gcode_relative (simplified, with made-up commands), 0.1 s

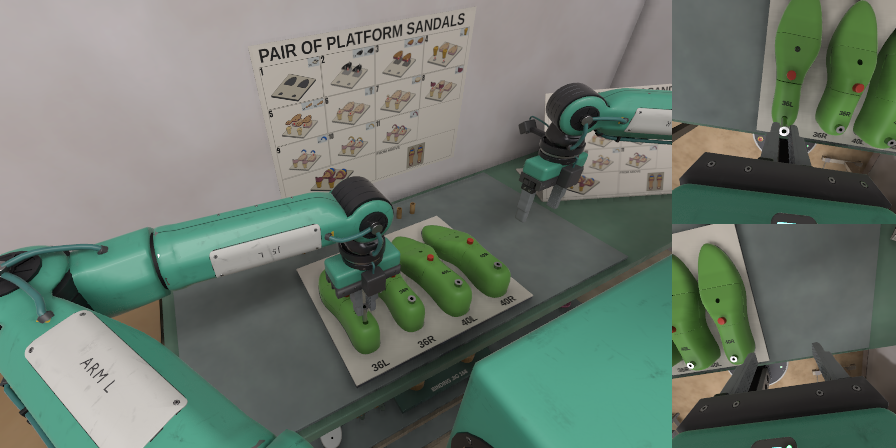R 434 -330 169, 0 0 -100, 0 -100 0, 80. L 413 93 134, 0 0 -100, 0 -100 0, 14. Base. Camera 84 257 614, 73 -28 -62, -42 -90 -8

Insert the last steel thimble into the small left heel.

T2 G91 G1 X0.1 Y0.0 Z-1.0 A-0.1 B0.6 C0.0 S0.0
